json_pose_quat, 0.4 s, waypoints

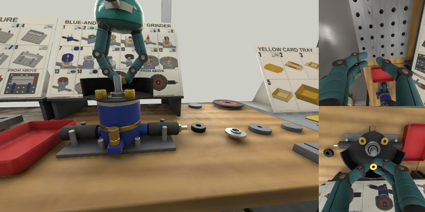R 457 42 142, 0 4 -100, -6 100 4, 6, tips 0 -12 145, 12 12 146, -12 11 146. L 372 452 195, 0 0 -100, 98 -17 0, 19, tips 0 19 145, 12 -18 146, -12 -18 147. Base. Head -6 16. Camera 190 -10 147, 96 -10 -27, -11 -99 0
{"right": {"position": [0.457, 0.042, 0.142], "rotation": [0.001, 0.028, -0.999, -0.021], "gripper": 0.006, "thumb": [0.000, -0.012, 0.145], "index": [0.012, 0.012, 0.146], "middle": [-0.012, 0.011, 0.146]}, "left": {"position": [0.372, 0.452, 0.195], "rotation": [0.001, 0.766, 0.643, 0.002], "gripper": 0.019, "thumb": [0.000, 0.019, 0.145], "index": [0.012, -0.018, 0.146], "middle": [-0.012, -0.018, 0.147]}, "base": [0.000, 0.000, 0.000], "head": [-0.107, 0.276]}

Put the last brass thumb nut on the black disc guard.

{"right": {"position": [0.457, 0.042, 0.126], "rotation": [0.000, 0.028, -0.999, -0.026], "gripper": 0.000, "thumb": [0.000, 0.003, 0.138], "index": [0.012, 0.000, 0.141], "middle": [-0.012, 0.000, 0.142]}, "left": {"thumb": [0.000, 0.020, 0.145], "index": [0.012, -0.019, 0.146]}}
